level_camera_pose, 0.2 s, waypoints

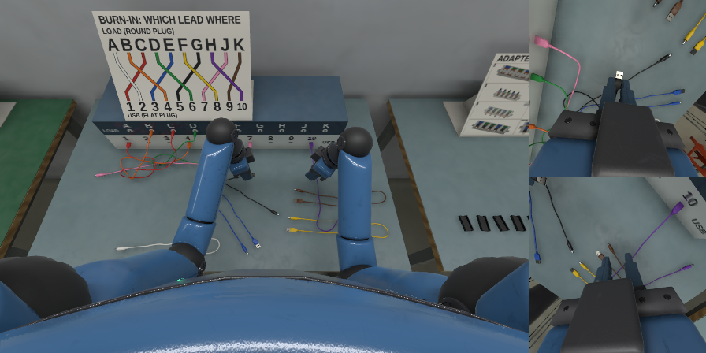R 152 674 375, -24 95 19, 60 -1 80, 26. L -59 701 383, 20 98 3, 27 -3 -96, 13. Base. Head 0 62. Camera 803, 0 88 47, 100 0 0
R538669344476595519560499580026 L485675346520598503527497404013 B500500500 E500500

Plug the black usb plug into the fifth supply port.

R536672335469594514538499593026 L478674350516598509549500413000 E499500
